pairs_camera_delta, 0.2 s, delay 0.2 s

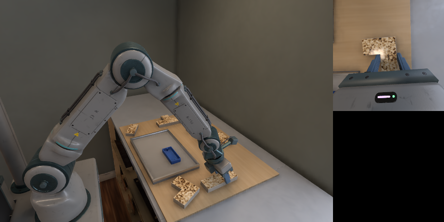R 221 255 801, 37 73 58, 46 39 -79, 48. Base. Camera 628, 0 -89 -45

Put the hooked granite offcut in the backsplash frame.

position x=+0 y=-5 z=-3 rotation rx=+0.0 ry=+0.1 rz=+0.0 grip=-10 | base forward=+0 left=+0 turn_left=+0.0
